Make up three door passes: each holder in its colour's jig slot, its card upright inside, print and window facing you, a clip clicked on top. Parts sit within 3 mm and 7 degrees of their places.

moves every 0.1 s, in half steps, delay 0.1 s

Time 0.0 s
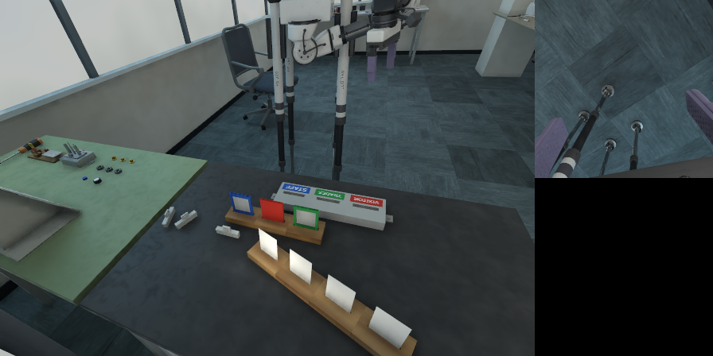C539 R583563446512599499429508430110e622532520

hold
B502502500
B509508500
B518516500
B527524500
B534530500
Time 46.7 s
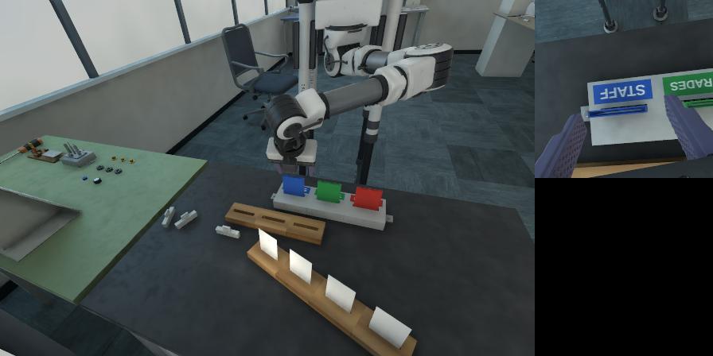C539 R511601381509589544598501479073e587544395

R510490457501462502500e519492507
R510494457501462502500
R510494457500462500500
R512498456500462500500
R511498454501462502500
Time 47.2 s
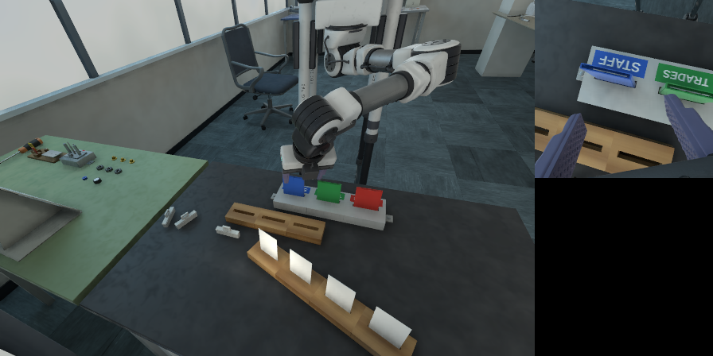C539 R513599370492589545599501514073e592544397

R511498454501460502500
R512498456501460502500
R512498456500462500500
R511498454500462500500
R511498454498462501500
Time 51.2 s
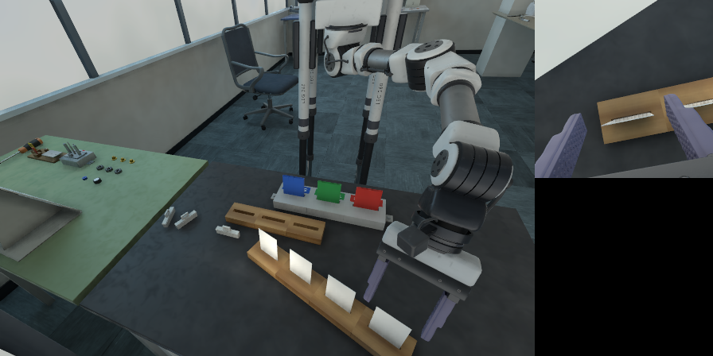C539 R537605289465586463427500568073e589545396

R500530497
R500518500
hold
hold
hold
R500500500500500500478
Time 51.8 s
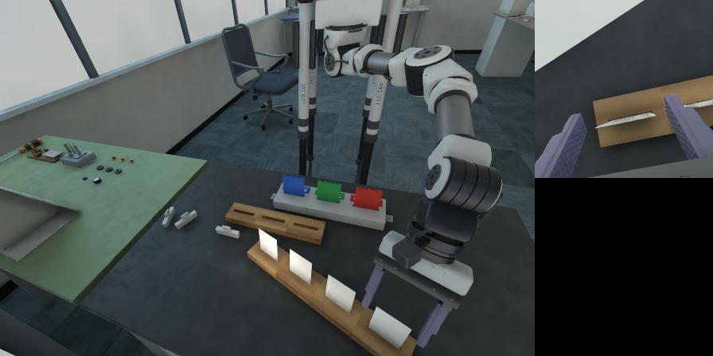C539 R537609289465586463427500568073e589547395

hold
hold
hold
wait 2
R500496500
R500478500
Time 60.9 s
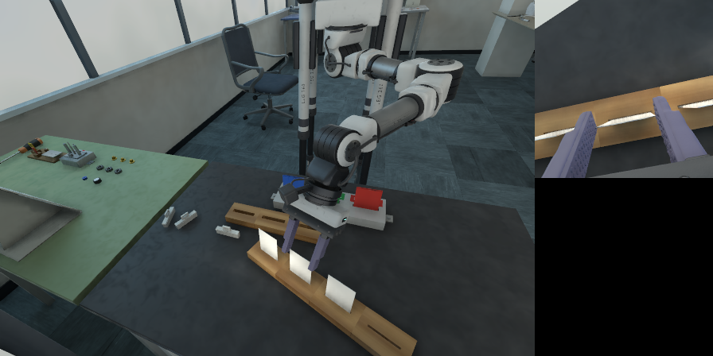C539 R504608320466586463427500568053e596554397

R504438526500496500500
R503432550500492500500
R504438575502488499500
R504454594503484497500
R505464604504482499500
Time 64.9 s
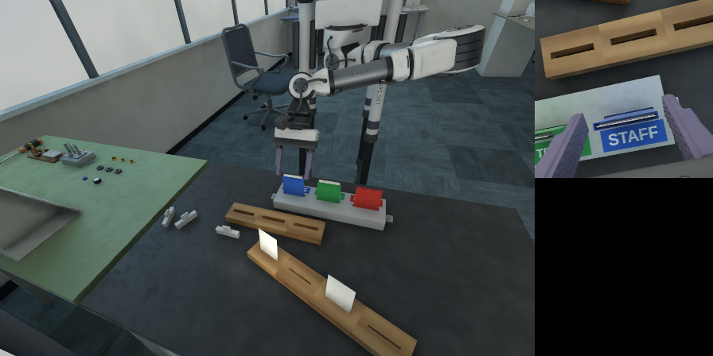C539 R507606383482589458407499537069e607539405

R500498500
R500490500
R499478496500502500500
R493464480500506500500
R483456459500510500500
R470466431498514501500
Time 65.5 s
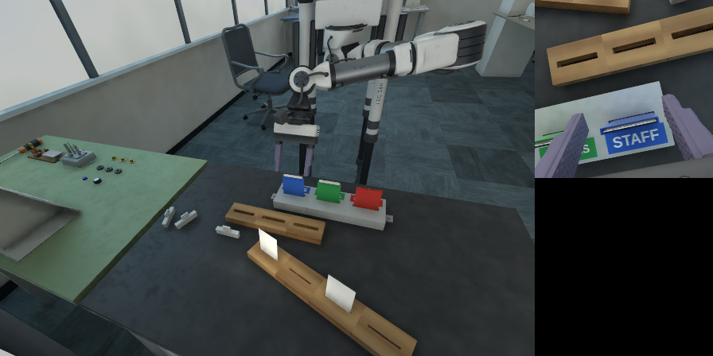C539 R506599379481589459409499541069e607537405

R462482409497520503500
R460494398496522501500
R458498396496522501500
R457498395497522503500
R458500396497522503500
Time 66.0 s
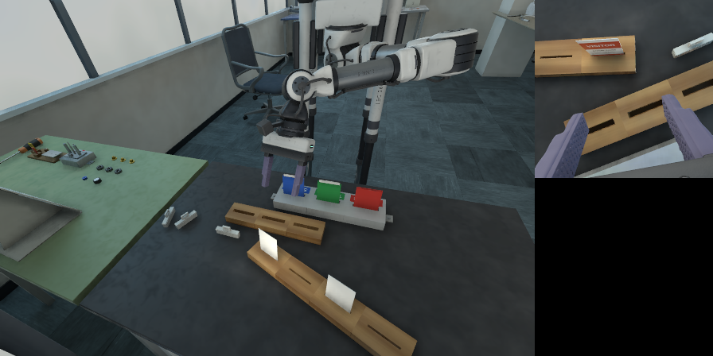C539 R495597354473588461418499557069e599541400

R461510402497522503500
R466518414497520503500
R476528441497514503500
R487530469
R495522488
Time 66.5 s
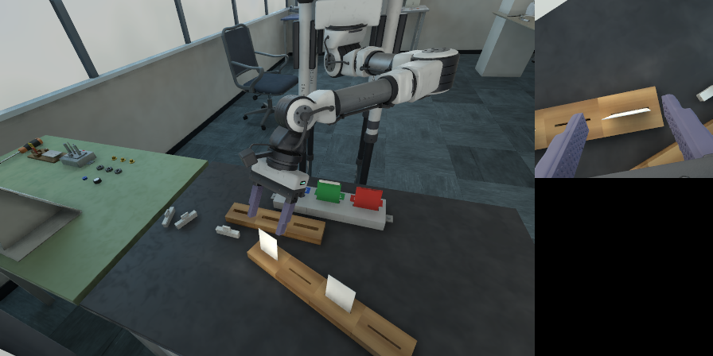C539 R488602335466587464427499568069e590548395

R499508496
hold
hold
R500514500
R500526500
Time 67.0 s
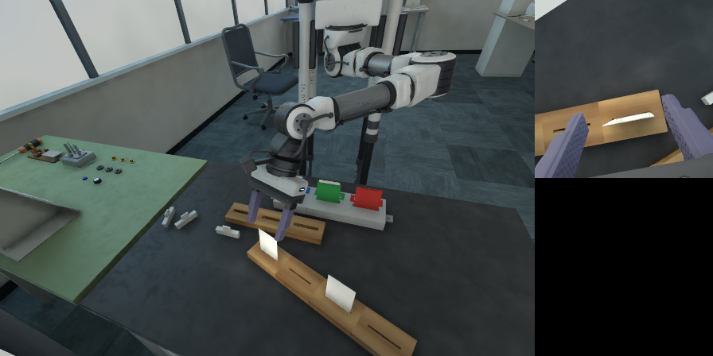C539 R488603335466587464426500568069e590550395

R500532500
R500526500
R500516500
R500506500
hold
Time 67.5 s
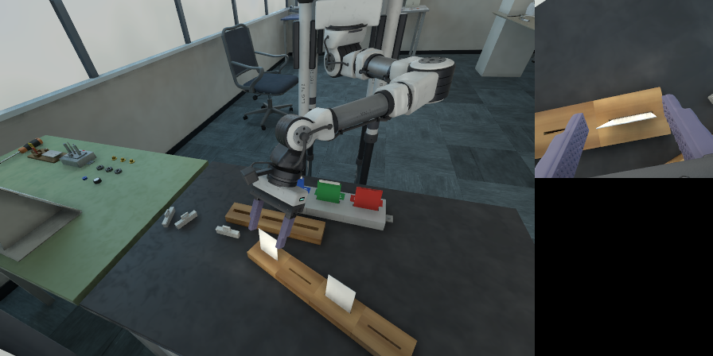C539 R488609335466587464426500568069e590552395

hold
R500500500500502500482
hold
hold
hold
hold
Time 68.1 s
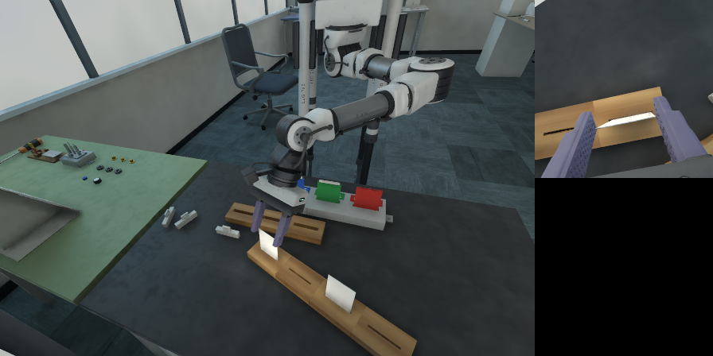C539 R488609335466587464427500568053e590552395

hold
R500488500499500498497
R501468502
R514448507500498500500
R534434515500494500500
R556436526502490499500
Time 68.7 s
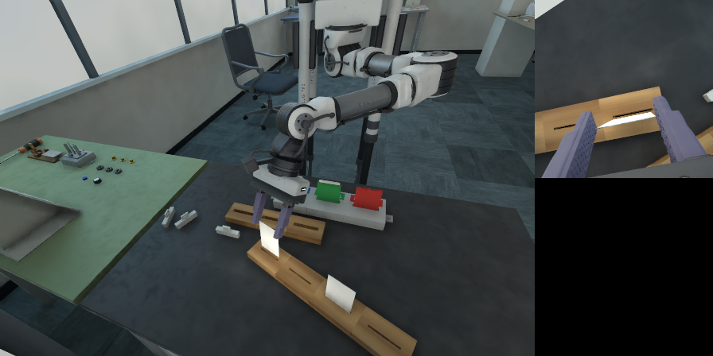C539 R491600336467587463426500567053e593547397

R577448534502488499500
R589462540503486500500
R596468542503484500500
R597470543503484497500
R597474543503484497500
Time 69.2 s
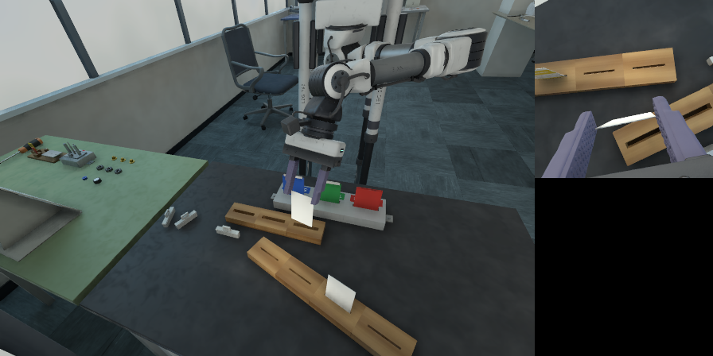C539 R513589346472587460418500557053e612539408

R596474544503486500500
R597474543503486500500
R597472543503484497500
R597472543503484497500
R595482543503484497500
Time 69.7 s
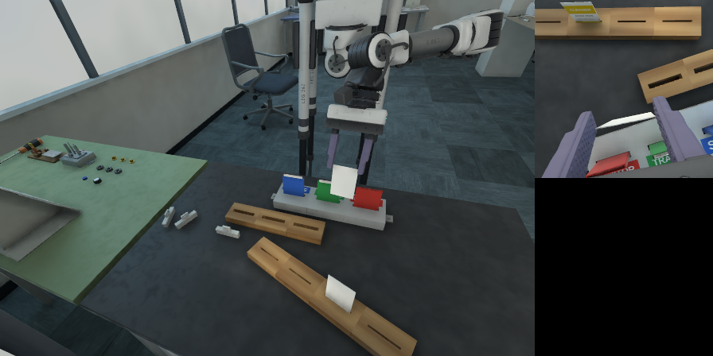C539 R538581357478588458411500545053e631535426

R592496540504486499500
R571510531503488500500
R542524519
R516524507
R504514502502498499500
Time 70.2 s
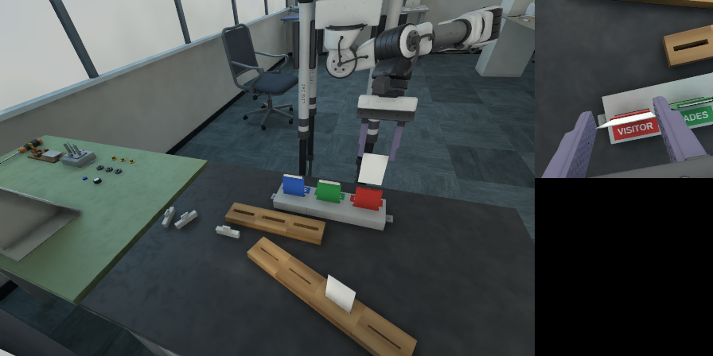C539 R554584364482589458407499538053e640537439

hold
hold
hold
R502504499
R500510497500500497500
R500514497
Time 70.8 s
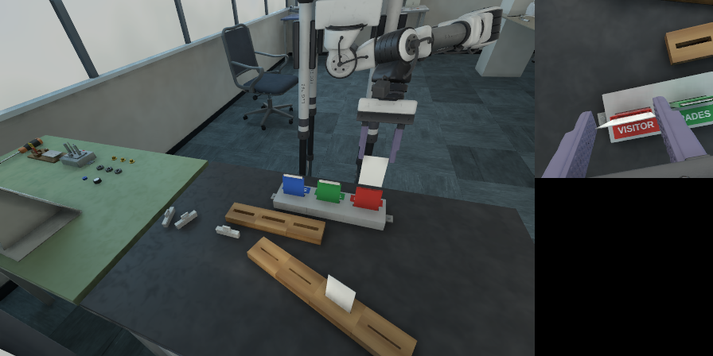C539 R554585364483589458407500537053e640536438

R500516500
R501522502
R500526500
R500538500
R500550500
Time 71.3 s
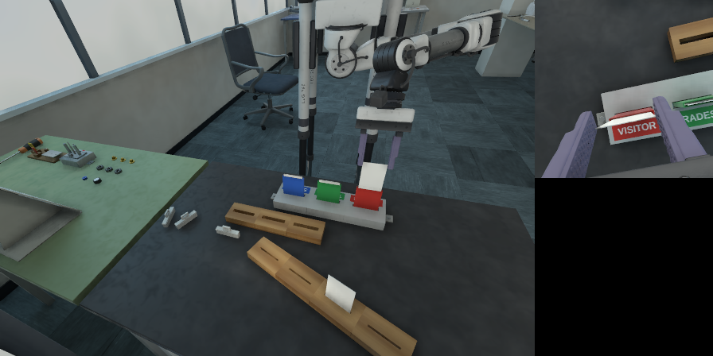C539 R554590364484589458407500537053e640539438

R500558500
R500558500
R500550500
R500540500
R500522500
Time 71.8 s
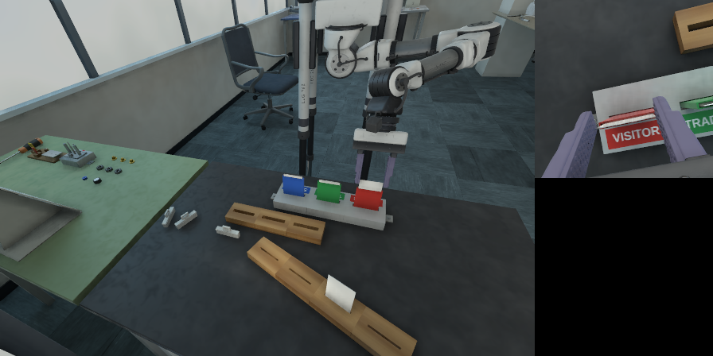C539 R554604364484589458407500537053e640546436

R500508500
hold
hold
R500500500500500500528
hold
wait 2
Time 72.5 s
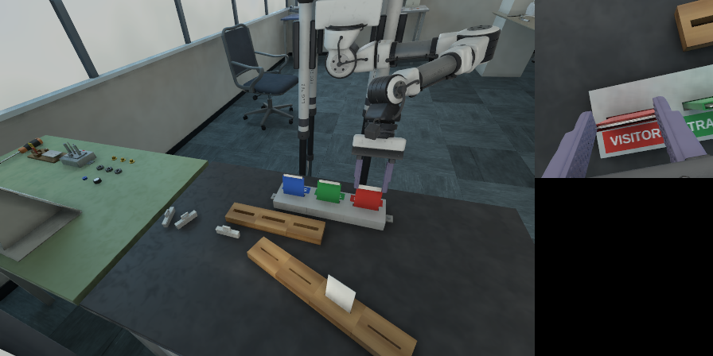C539 R554606364484589458407500537055e640546436

hold
hold
R500498500
R500488500
R497478500
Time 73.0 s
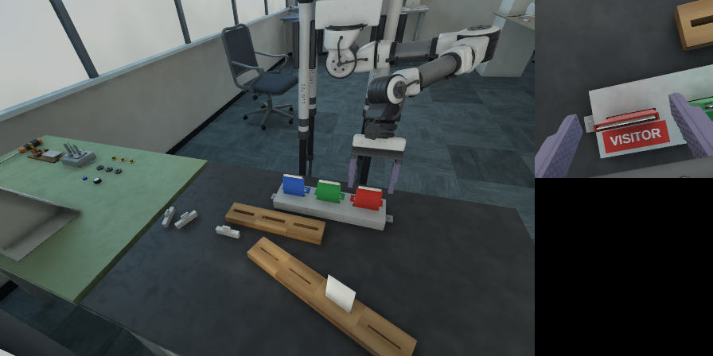C539 R554606364484589458407500537081e640546436

R480464498
R458458497498500501500
R427472494
R406492491498500501500
R393508489
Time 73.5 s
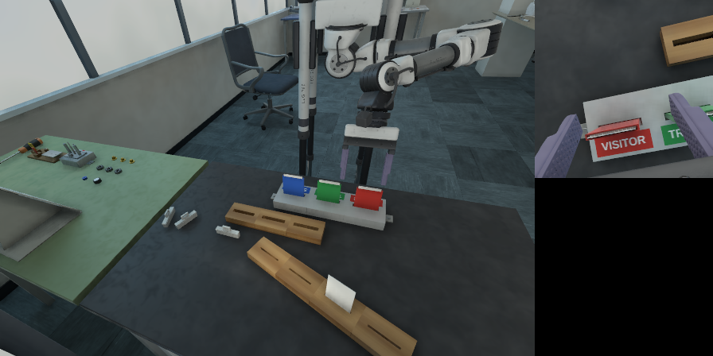C539 R543598363483589457407500537081e632541426

R392514490497500500500
R392516490496500501500
R392516490
R392516490
R393516492498500501500
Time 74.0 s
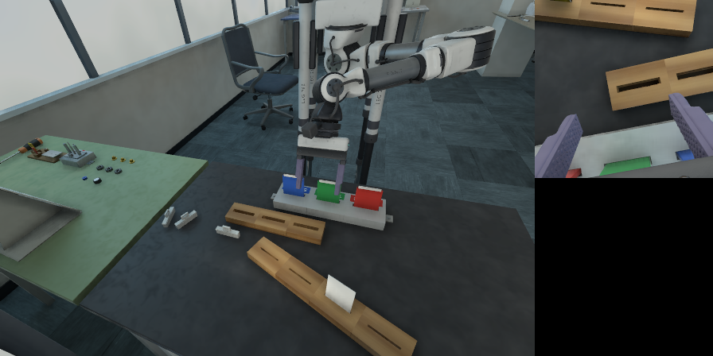C539 R514602360483588456407500537081e610542406

R393518492497500503500
R392516490
R392516490497500503500
R391516493
R393518492
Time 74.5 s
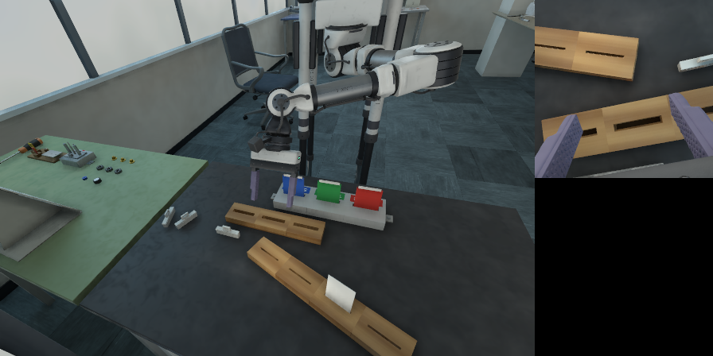C539 R486606358482587455407500537081e584546394

R394520490496502501500
R403530491
R418540494
R448542495
R475536495
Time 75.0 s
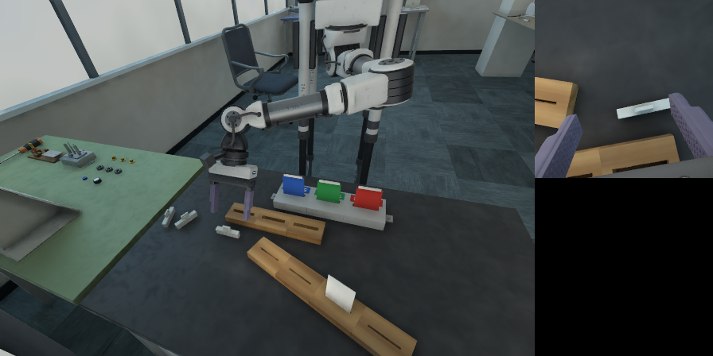C539 R462614356481586453407500538081e562552391

R493520498
hold
R500500500
hold
R502502499
R501512502500498500500
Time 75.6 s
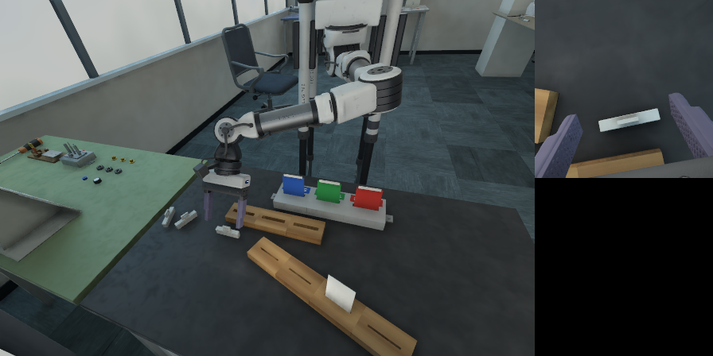C539 R460618356481586453407500538081e561554391

R500526503500496500500
R500534503
R500536500
R500534500
R500530500
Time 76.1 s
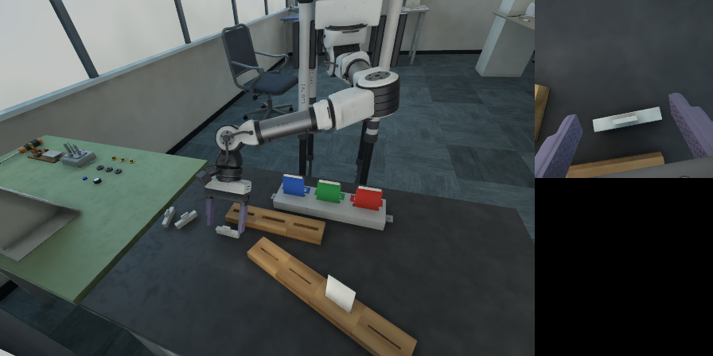C539 R460625356482586453407500536081e560558391

R500518500
hold
hold
hold
R500500500500498500477
hold
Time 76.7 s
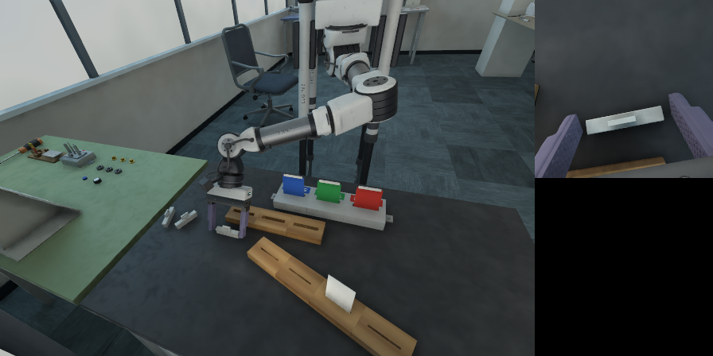C539 R460628356482586453407500536081e560559391

hold
hold
hold
hold
hold
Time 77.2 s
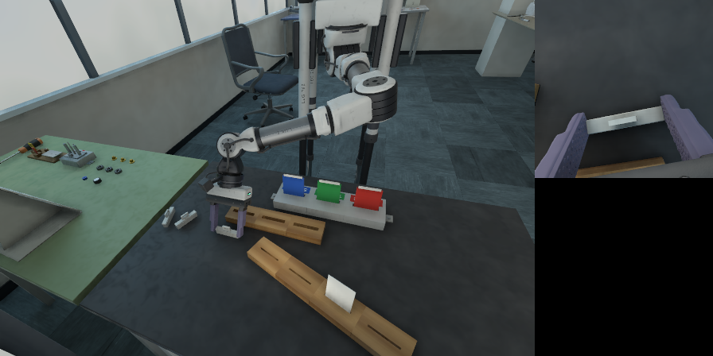C539 R460628356482586453406500535066e559559391

hold
R500494500
R500484500
R505470503
R518454508
R537444518500502500500
R559442532
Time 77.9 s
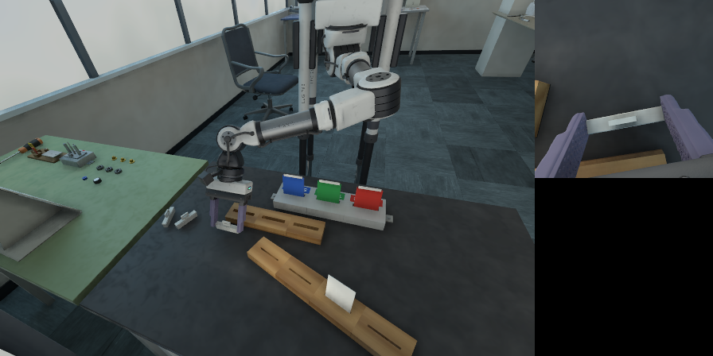C539 R462621357482586452406500535066e564554391

R572448538
R580452542
R582456543500502500500
R585456543e586462524
R585456543
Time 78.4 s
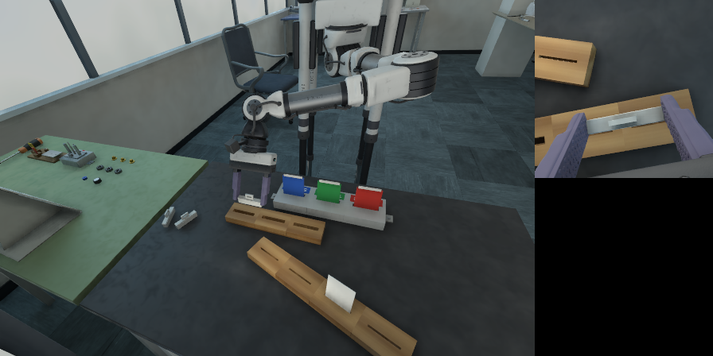C539 R482608368480586452407499537066e586545395

R583456545
R580464545502502499500
R578474542
R564490532
R541510520
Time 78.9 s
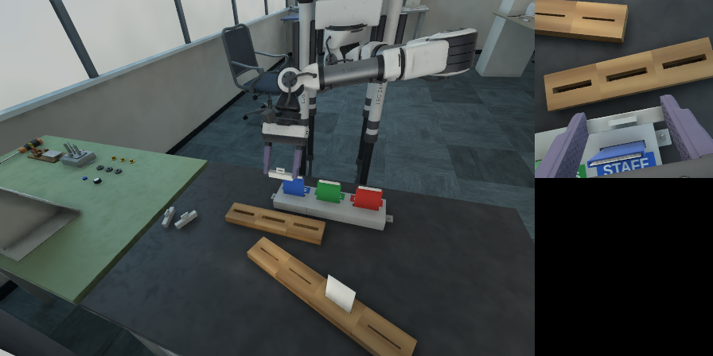C539 R502598379480586453407499538066e606539404

R518518508
R505512503
R500504500
hold
hold
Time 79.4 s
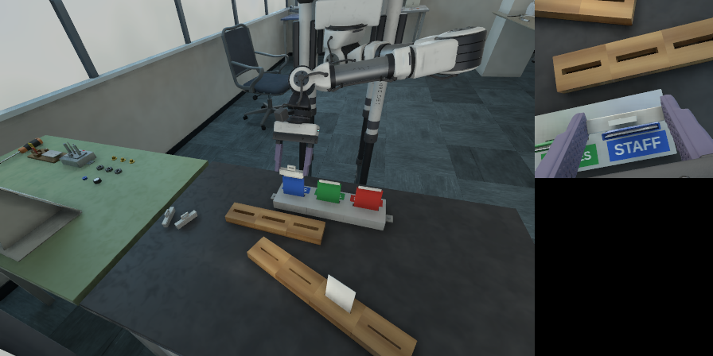C539 R506601380480586453407500538066e608540405

R502504506
R505508512500498500500
R507510515
R505510515500498500500
R502512509
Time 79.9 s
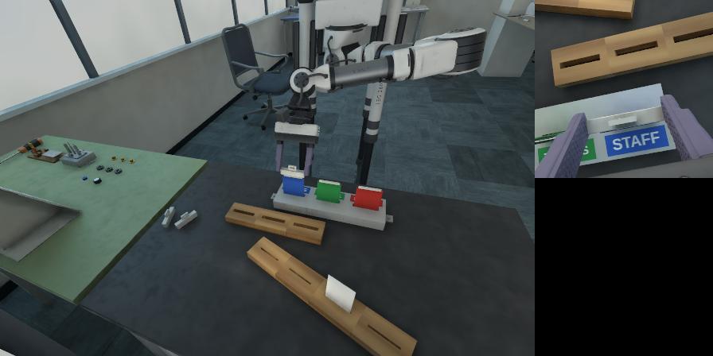C539 R507603383481586453407499537066e609541405

R501514504
R501516502
R500516500
R499516498
R500514500
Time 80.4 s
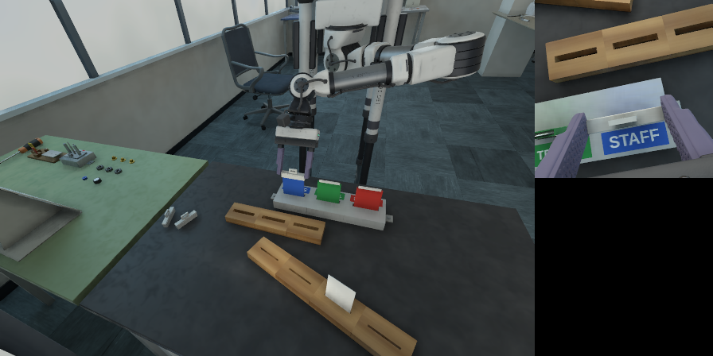C539 R507606383481586452407499537066e608543404

R501512502
hold
R500502500
R500494500
R501488502497500503500
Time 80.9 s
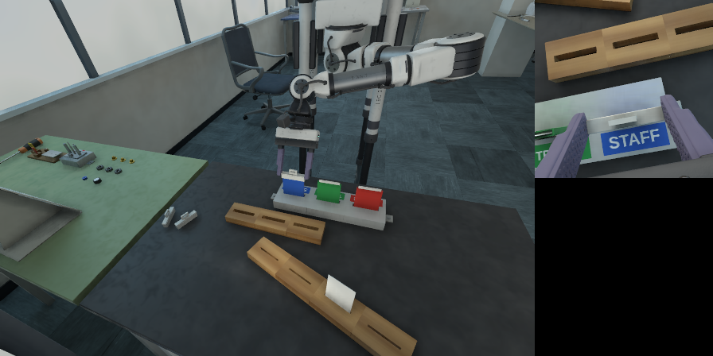C539 R507606384481586452407500537066e608543404

R502482506493500504500
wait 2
R500500500500500500500
hold
R500500500
R499506496504500499500
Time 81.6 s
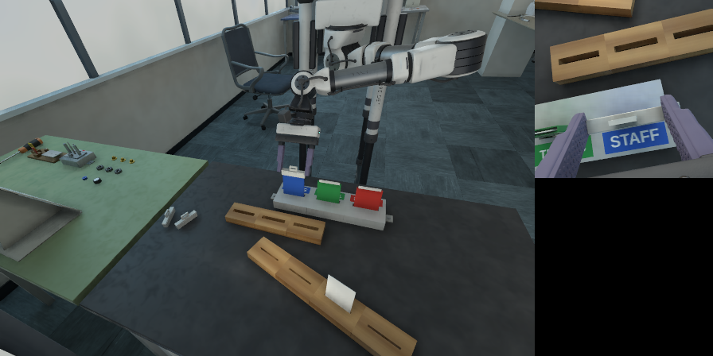C539 R508604384480584449407499537066e609542405

R498512494509500498500
R499514496506500498500
R499510498
R500506500
hold
